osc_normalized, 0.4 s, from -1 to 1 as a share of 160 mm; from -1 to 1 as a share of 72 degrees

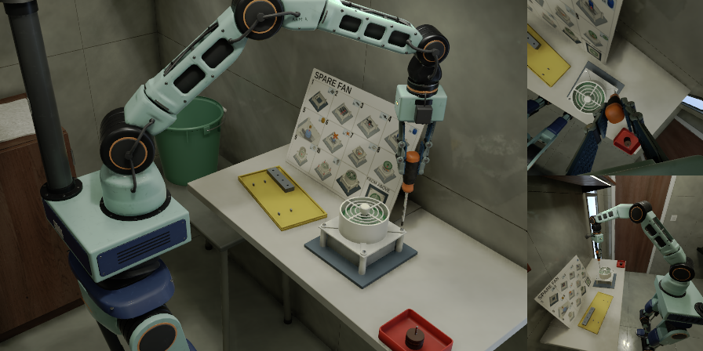R 573 -285 261, 2 0 -100, 77 -64 1, 29. Base. Camera -381 -992 955, 51 67 -54, 80 -61 0

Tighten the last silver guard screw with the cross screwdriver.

[0.027, 0.244, 0.044, -0.001, -0.001, 0.642, 0.98, 0.000, 0.000, 0.000]
